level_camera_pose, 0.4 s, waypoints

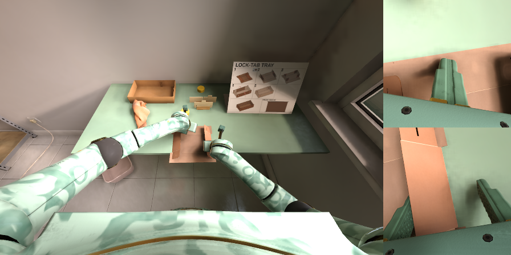R 110 612 331, -1 82 58, 100 1 0, 76. L -13 617 442, 18 86 47, 94 -1 -34, 0. Base. Head 0 54. Camera 1393, 0 81 58, 100 0 0
R527653333499582558600501500076 L497654360518586547594499466000 B500500500 E500500

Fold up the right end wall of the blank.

R527649333499582558600501500042
